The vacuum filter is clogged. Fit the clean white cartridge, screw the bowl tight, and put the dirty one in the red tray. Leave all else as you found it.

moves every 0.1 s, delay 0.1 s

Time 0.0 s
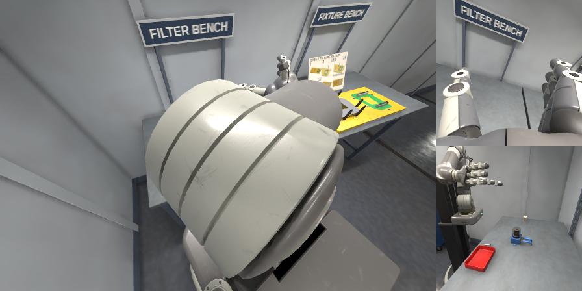C551 R543565395465507594589471535152t500408676i530590678m500590678r470590678e504520266

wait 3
R500502501499500500500
R499503501
R499504502499499500500
R499505503498499500500e507499500
R500506503497499500500e509499499
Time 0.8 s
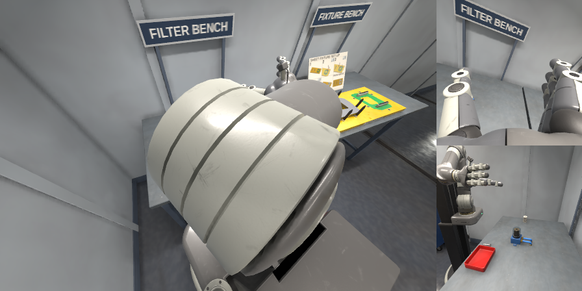C551 R543566396464509593589472536152t500408676i530590678m500590678r470590678e505520266

R499507503497498499500e508499500
R499509504497498499500e508499502
R499511505496499499500e509499502
R499511505496499499500e509499502
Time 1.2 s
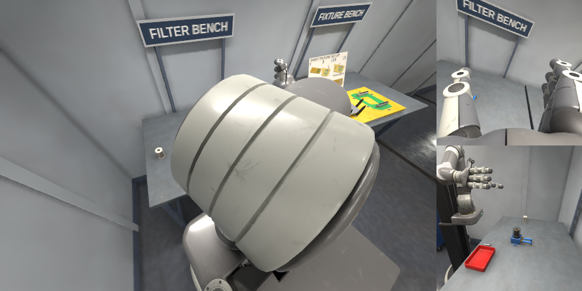C551 R542570397462513592588473540152t500408676i530590678m500590678r470590678e509519267

R498512505495498499500e509499503
R498514506495498499500e510499504
R498515506495498499500e510499505
R498516506494498498500e510499506
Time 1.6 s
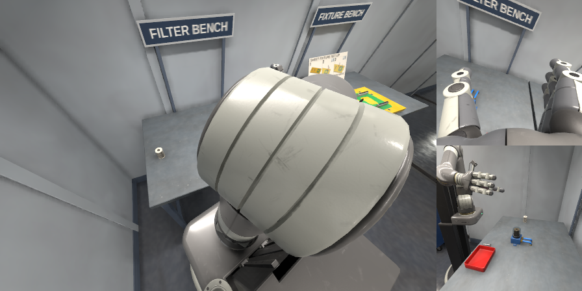C551 R542575400461519590586474543152t500408676i530590678m500590678r470590678e512519268

R498517507494498497500e509499507
R497518508494498497500e509499508
R497520507493498497500e509500508
R497520507493498496500e508500509
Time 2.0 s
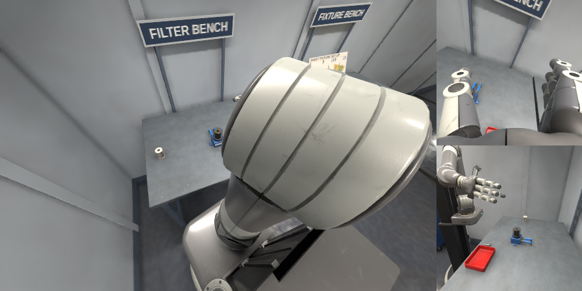C551 R540584403458530586584476549152t500408676i530590678m500590678r470590678e518519273

R498519508494499496500e507500509
R498520508493499496500e506500510
R497521507493498495500e505500511
R497520507494498494500e504500511
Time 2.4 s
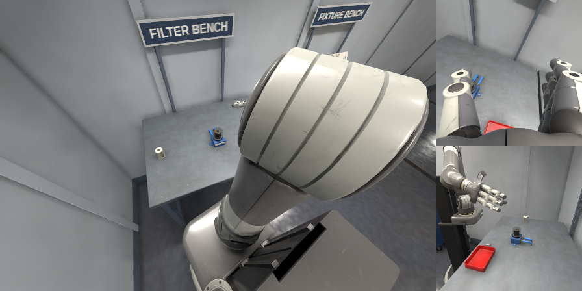C551 R539593406458541581581476554152t500408676i530590678m500590678r470590678e521519278

R498520507494499494500e503500511
R498519506494499494500e502500512
R498518506494498494500e501500512
R498517507495498493500
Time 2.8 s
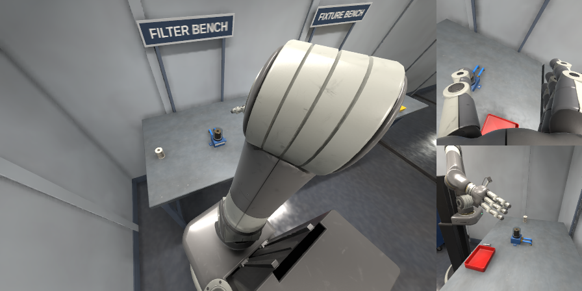C551 R538602409460552576577474558152t500408676i530590678m500590678r470590678e521519283

R498516507495499493500
R499515506495499493500
R499513505496499493500
R499512506497499493500
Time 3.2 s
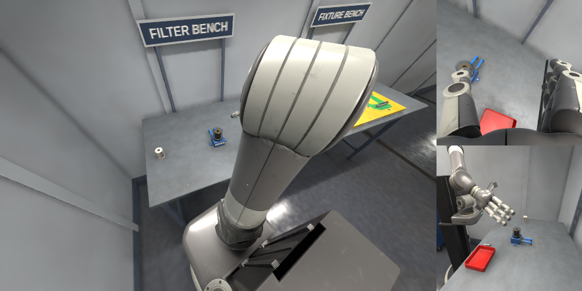C551 R538609412464561570573471562152t500408676i530590678m500590678r470590678e520519288

R498510505497499493500
R499509505497499494500
R500508505497499494500e493501509
R500506505498499494500
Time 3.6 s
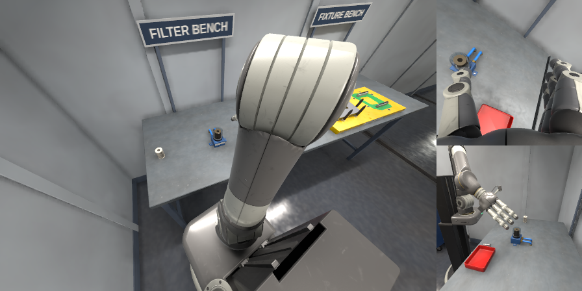C551 R538614414469567567569467565152t500408676i530590678m500590678r470590678e519519291

R498505505498499493500
R499505505498499494500
R500504504499499496500
R501503503499500497500
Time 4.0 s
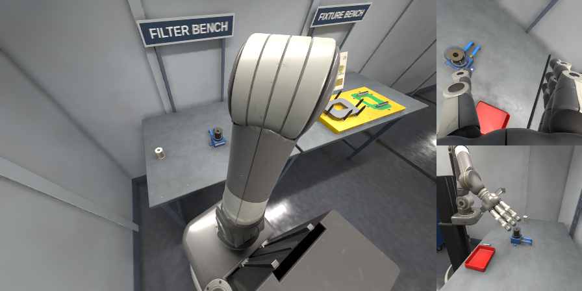C551 R537616416473572565565464567152t500408676i530590678m500590678r470590678e517520294

R500502502499500497500e495500503
R499501502500500497500e495500502
hold
hold
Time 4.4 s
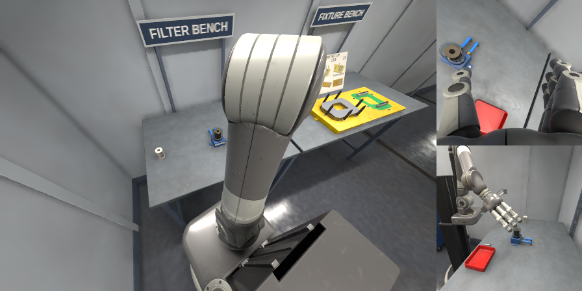C551 R537617417476573564563461567152t500408676i530590678m500590678r470590678e515520294

R501500500
hold
hold
hold
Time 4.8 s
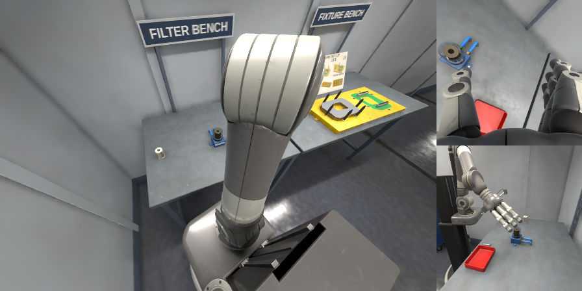C551 R537617417476573564563461567152t500408676i530590678m500590678r470590678e515520295

R496501499496506505500t500505500i500494500m500494500r500494500
R492503498491514510500t500512500i500488500m500488500r500488500
R490504497489519513500i500489500m500489500r500489500
R489505496488522515500t500510499i500490499m500490499r500490499
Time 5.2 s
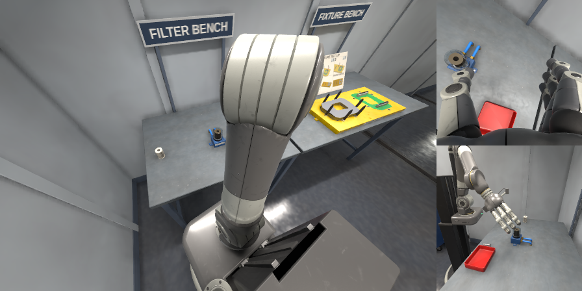C551 R535618416478577560578477558138t500417677i530579679m500579679r470579679e515520294

R488505496487524515500t500508499i500490499m500490499r500489499
R487505497486525515500t500507500i500489500m500489500r500489500
R487505497487526515500t500506500i500488500m500488500r500488500
R487506497487527514500t500507500i500487500m500487500r500487500
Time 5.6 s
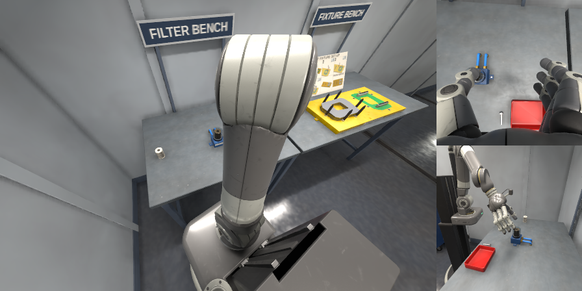C551 R530620415480582553595503530120t500425676i530569678m500569678r470568678e513520294

R487506496487528514500t500508500i500488500m500488500r500488500
R486506496486530514500t500508499i500489500m500489500r500489500e482503507
R486506496486532513500t500509499i500495500m500495500r500495500e476504510
R485506497487532512500t500510500i500496500m500496500r500496500e473505510
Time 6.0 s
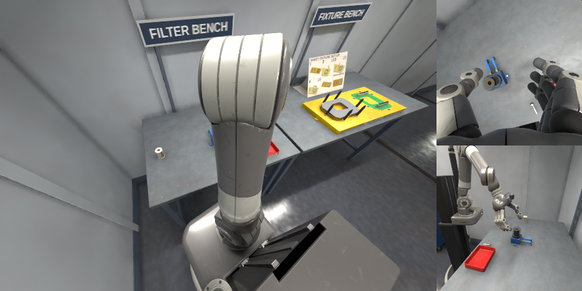C551 R524623413484588544595526483098t500433676i530555678m500555678r470554678e508520297

R485506496487533511500t500511500
R486506496487533511500t500502500i500497500m500497500r500497500
R485506496488533510500t500512500i500491500m500491500r500492500
R485507496488534508500t500504500i500499500m500499500r500499500
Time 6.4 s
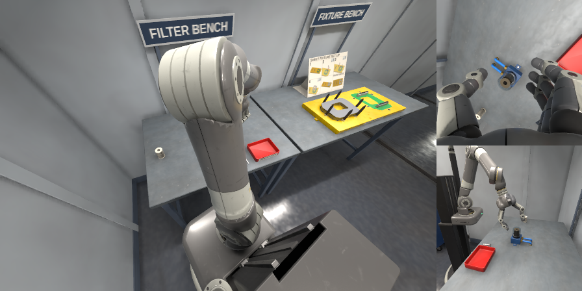C551 R517626410488594532564532430085t500442676i530550678m500550678r470550678e491525303

R485506496488535507500t500504500r500501500
R485507496489535507500
R486507497489535506500
R487507496489535504500
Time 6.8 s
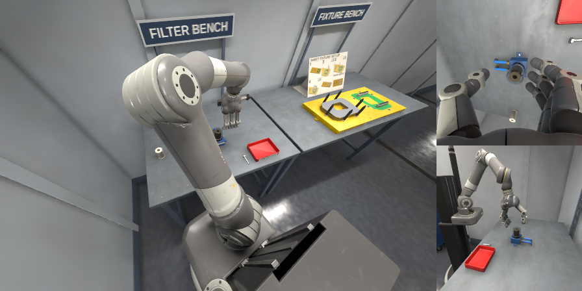C551 R511629408492598521514522403081t500446676i530551678m500551678r470551678e473534310

R486507497490535503500
R485507496491536503500
R486506496491536502500
R486507496491535500500
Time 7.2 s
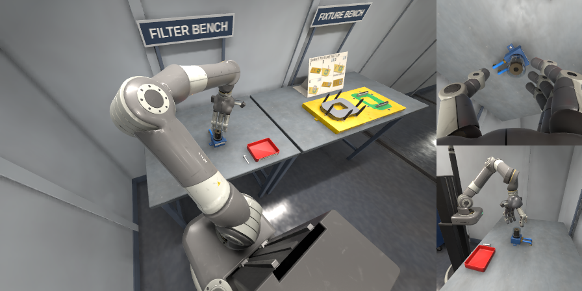C551 R505632406497600509460507409081t500446676i530551678m500551678r470551678e458546316

R487507497492532499500
R490505497494526499500e480528512
R494503498496518500500e483526511
R497502499498509500500
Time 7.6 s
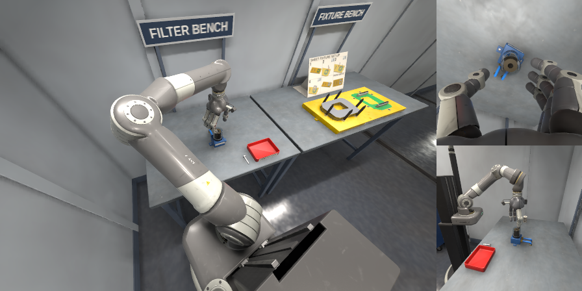C551 R500634405500600501427501432081t500446676i530551678m500551678r470551678e449559320

R499501500
hold
hold
R500512500t500505500i500495500m500495500r500495500e494512505
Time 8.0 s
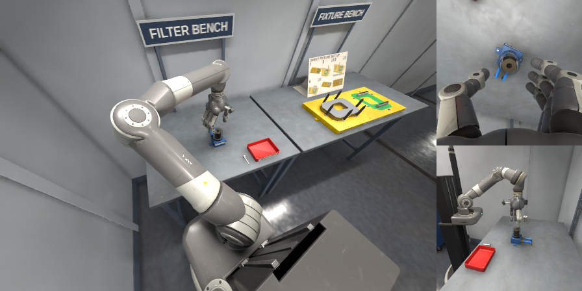C551 R500634405500600500425500433081t500446676i530551678m500551678r470551678e448560321

R500523500e487525510
R500531501i500495500m500495500r500495500e488525510
R501532500t500505500i500495500m500495500r500495500e492520508
R501527499t500505500i500495500m500495500r500495500
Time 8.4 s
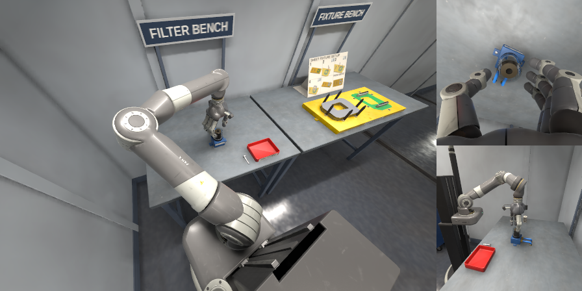C551 R500647405500600500425500433072t500451676i530546678m500546678r470546678e443570325

R500519500t500505500i500495500m500495500r500495500
R500509500t500505500i500495500m500495500r500495500
Rt500505500i500495500m500495500r500495500
Rt500505500i500495500m500495500r500495500
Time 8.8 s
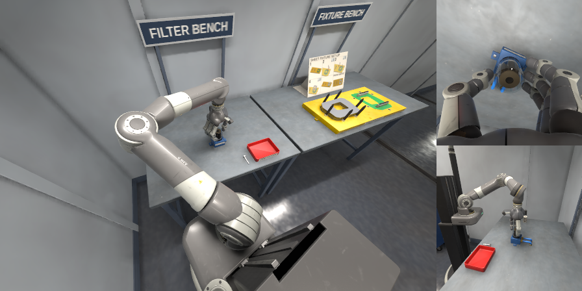C551 R500652405500600500425500433060t500456676i530540678m500540678r470540678e442573326

Rt500505500i500495500m500495500r500495500
R500500500t500505500i500495500m500499500r500495500
Rt500505500i500495500m500501500r500495500
Rt500501500i500495500r500495500
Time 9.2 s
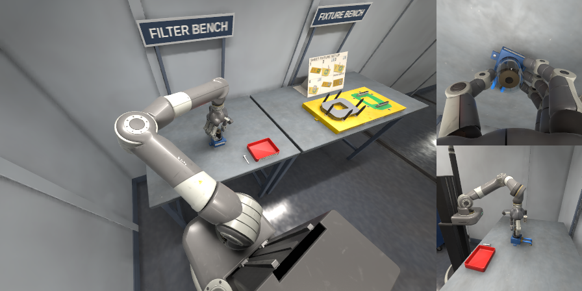C551 R500652405500600500426500433055t500460676i530534678m500539678r470534678e442573325

Ri500495500r500495500
Ri500495500r500495500
Ri500495500r500495500
Ri500495500r500495500
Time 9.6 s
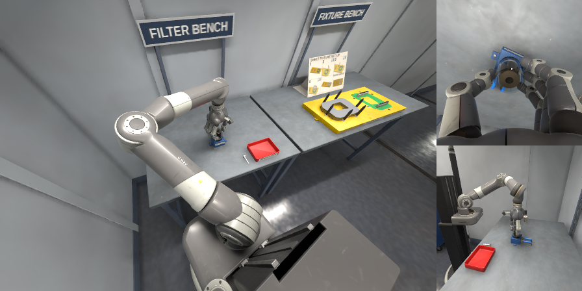C551 R500652405500600500426500433056t500460676i530529678m500540678r470529678e442573326

Ri500495500r500495500
Ri500495500r500495500
Ri500495500r500499500
Ri500495500
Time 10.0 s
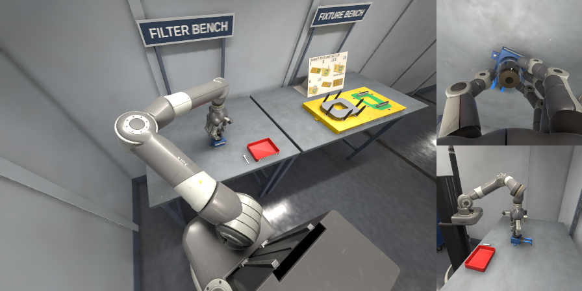C551 R500652405500600500426500433056t500460676i530523678m500539678r470525678e442573325

Ri500495500r500501500
Rt500506499i500498499m500497500r500496499
Rt500518495i500492497m500491498r500489497
Rt500529491i500487495m500485497r500484495
Rt500532489i500485494m500484496r500483494
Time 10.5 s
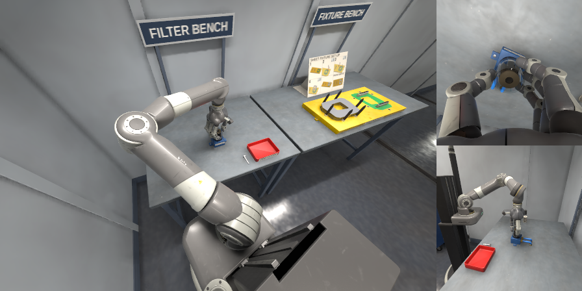C551 R500652405500600500425500433052t500462676i530520678m500538678r470523678e442573326

Ri500485494m500483496r500483494
Ri500486495
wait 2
R499499500500486500500
R500499500500470500500
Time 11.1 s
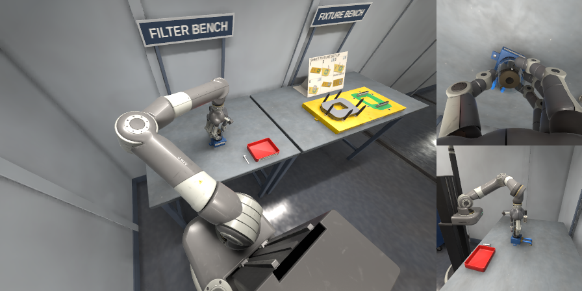C551 R500652405500600500431500428051t500463675i530519677m500537678r470523678e443571325

R500499500500456500500
R500499500500446500500
R500499500500442500500
R500499500500442500500
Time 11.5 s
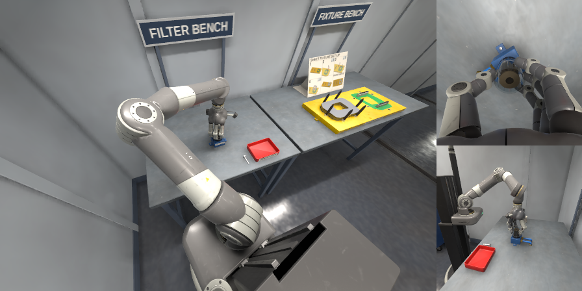C551 R500652405500600500499500400051t500463675i530518677m500537678r470523678e452557323

R500499500500442500500
R500499500500442500500
R500499500500441500500
R500499500500442500500
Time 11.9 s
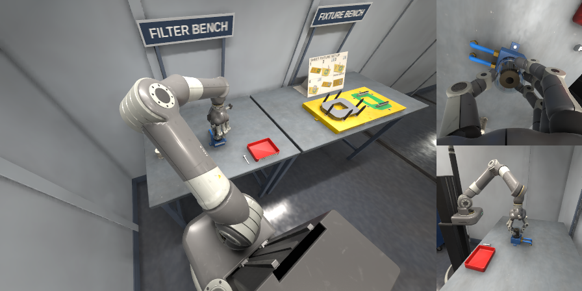C551 R500652406500600499569499428051t500463675i530518677m500537678r470523678e461548322

R500499500500442501500
R500499500500443501500
R500499500501443500500
R500499500501442500500
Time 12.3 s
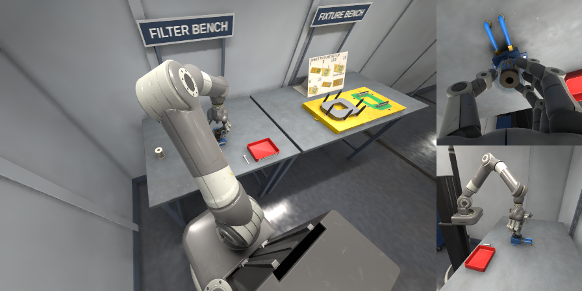C551 R499652406500600500598500519051t500463675i530518677m500537678r470523678e478537321

R501499500500442501500
R501499500500443501500
R501499500500444500500
R501499500500445500500
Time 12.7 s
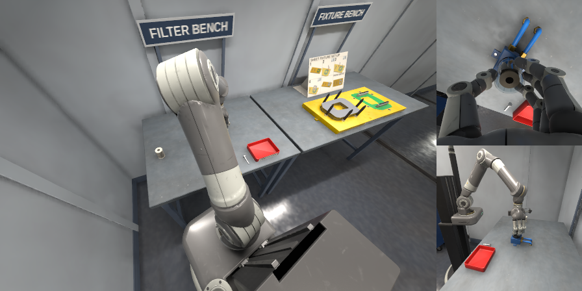C551 R499652405500600500548500588051t500463675i530518677m500537678r470523678e488532321

R501499500500445500500e514495501
R501499500500445501500
R501499501500447501500
R501499501500448500500
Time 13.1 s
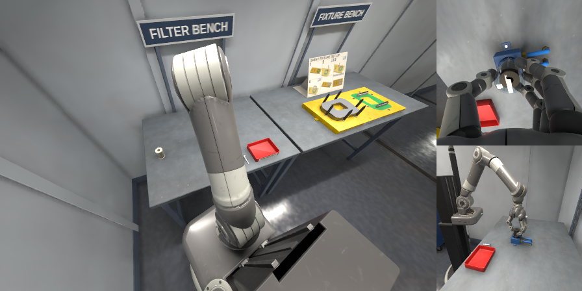C551 R499652405500600500467500594051t500463675i530518677m500537678r470523678e495531321

R500499501500448500500
R500499501500448500500
R500499501500448500500
R500499501500448500500
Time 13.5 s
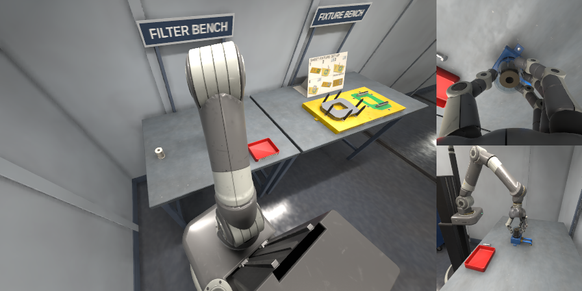C551 R499652405500600500414500551051t500463675i530518677m500537678r470523678e499530321

R500499501500447500500
R500499501500447500500
R500499501499448500500
R500499500499448500500
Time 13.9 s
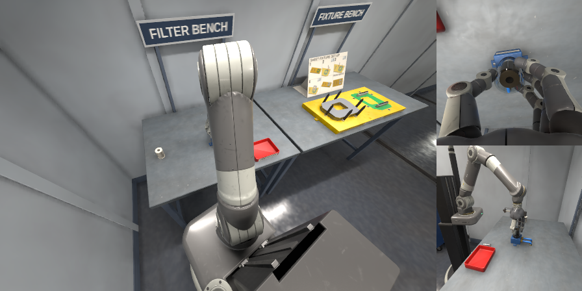C551 R500652405500600500404500473051t500463675i530518677m500537678r470523678e504529322

R500499500500449500500e506500500
R500499500500454500500
R500499500500461500500
R500499500500476500500
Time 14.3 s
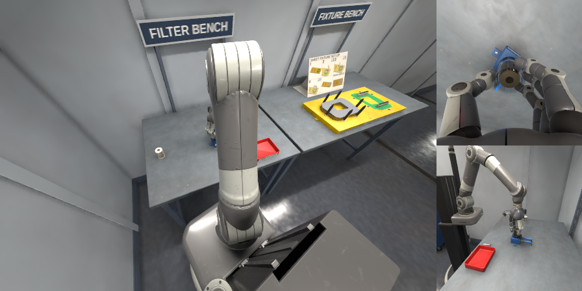C551 R500651405500600500452500412051t500463675i530518677m500537678r470523678e508529322

hold
R499499499500499500500
hold
Rt500526492i500490497m500485497r500486496
Rt500511498i500496499m500494499r500494499
Rt500499500i500501500m500501500r500501500
Rt500498500i500502500m500502500r500502500
R500500500500501500500t500497500i500503500m500503500r500503500
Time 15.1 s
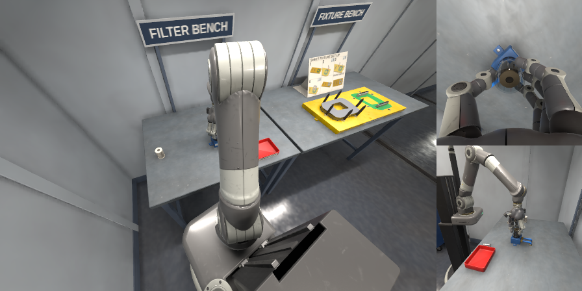C551 R500651405500600500459500409054t500461676i530519678m500539678r470524678e509529322

R500500500500511500500t500497500i500504500m500504500r500504500
R499500500500525500500t500491500i500517500m500509500r500517500
R499500500500538500500t500493500i500526500m500507500r500520499
R500500500500547500500t500497500i500521500m500503500r500515499
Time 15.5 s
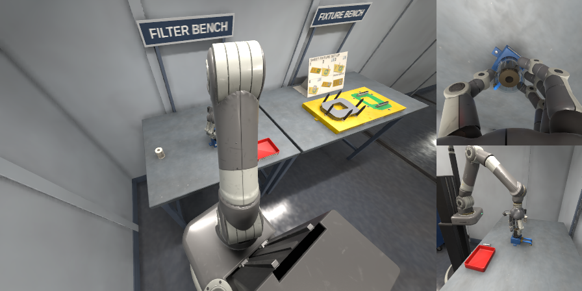C551 R500651405500600500430500428068t500455676i530533678m500546678r470538678e507529322

R500500500500552500500i500510500m500498500r500506500
R500500500500552500500i500501500m500496500r500500501
R500500501499552500500t500501500r500499500
R500500501499552500500r500499500
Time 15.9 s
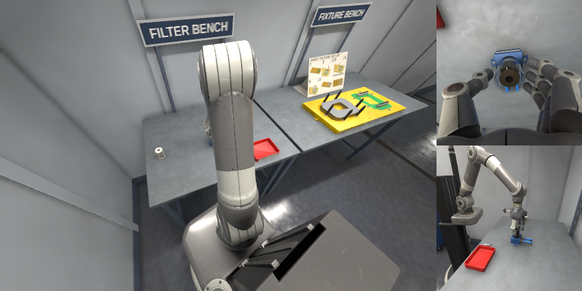C551 R500651405500600500400500499066t500455676i530543678m500544678r470543678e503529322

R500500500500552500500e486501499
R500500499500552500500
R499500499500552500500
R500500500500553499500
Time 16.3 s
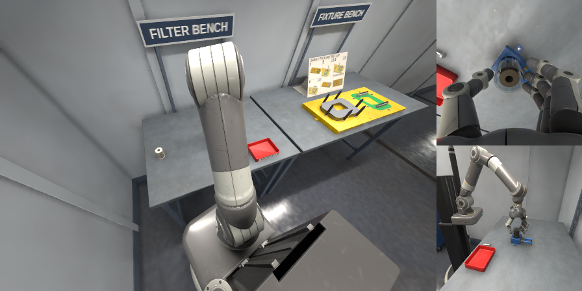C551 R500652405499600500430500571065t500455676i530543678m500543678r470543678e498530322

R500500500500553499500
R500499500500553500500
R500500500500554500500
R500500500500554500500
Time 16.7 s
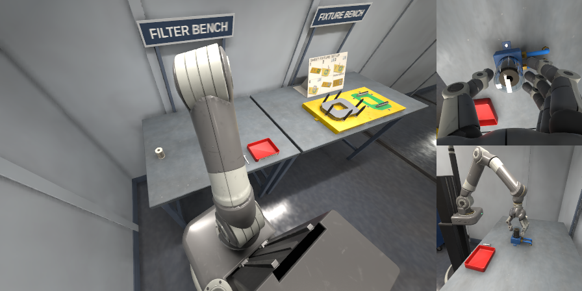C551 R500651405500600500494500600065t500455676i530543678m500543678r470543678e494531321

R500500500500554500500e482506499
R500500500500554500500
R500500500500554500500
R500500500500555500500
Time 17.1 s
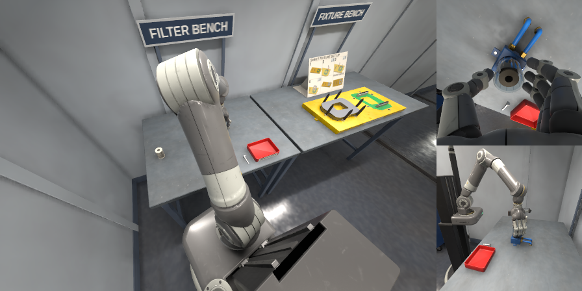C551 R500651405500600500577500563065t500455676i530543678m500543678r470543678e484534321

R500500500500557500500
R499500500500557500500e473512500
R500500500500557500500
R500501500500557499500
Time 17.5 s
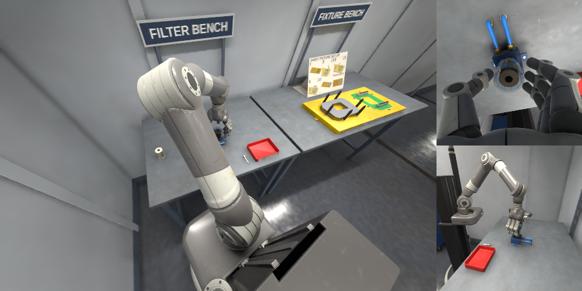C551 R500651405499600500598501481065t500455676i530543678m500543678r470543678e473539321

R500501500500557499500
R499500500500557500500
R500500500500557500500
R501500500500557500500
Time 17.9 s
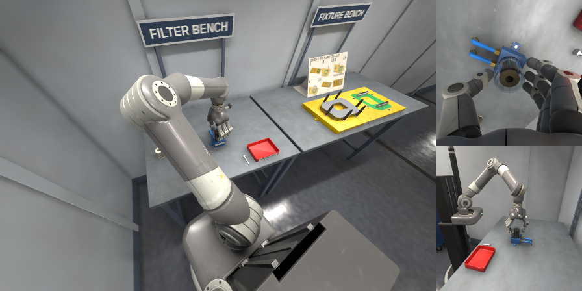C551 R500651405500600500548500412065t500455676i530543678m500543678r470543678e460548322

R500500500500557500500
R500501500499557500500
R500501500499557500500
R500501501500552500500
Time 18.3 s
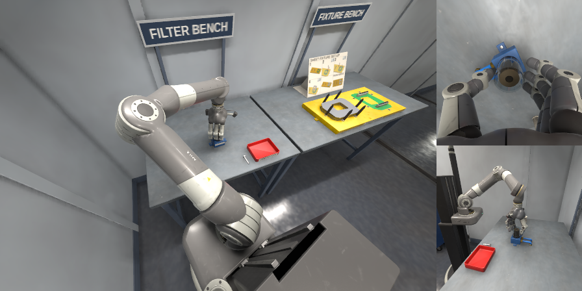C551 R500651405500600500463500407065t500455676i530543678m500543678r470543678e447563324

R500500500500543500500
R500500499500529500500
R501500500500512500500
hold
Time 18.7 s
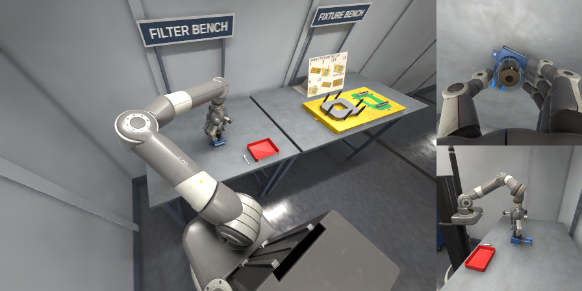C551 R500651405500600500425500433065t500455676i530543678m500543678r470543678e442572326

R500500500
hold
R500500500500500500500t500505500i500495500m500495500r500495500
hold
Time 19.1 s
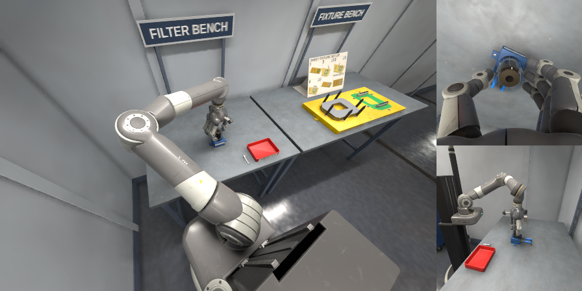C551 R500651405500600500426500433063t500455676i530542678m500542678r470542678e443572326

Rt500505500m500495500r500495500
Rt500505500i500495500m500495500r500495500
Rt500505500i500495500m500501500r500495500
R500500500t500505499i500498500m500498500r500498500
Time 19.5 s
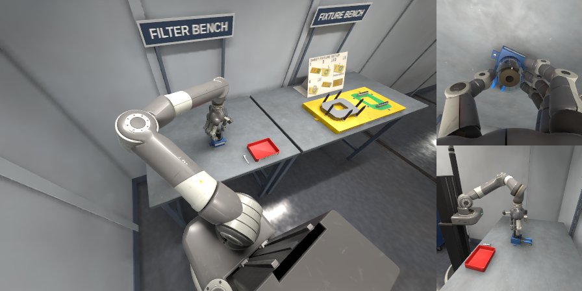C551 R500651405500600500426500433055t500460676i530537678m500539678r470537678e443572326

R500500500500492500500t500516496i500494498m500491498r500493498
R500500500500479500500t500526492i500489497m500484497r500489497
R500500499500465500500t500526492m500484497r500489497
R499499499500452500500t500524493i500491499m500481497r500491499
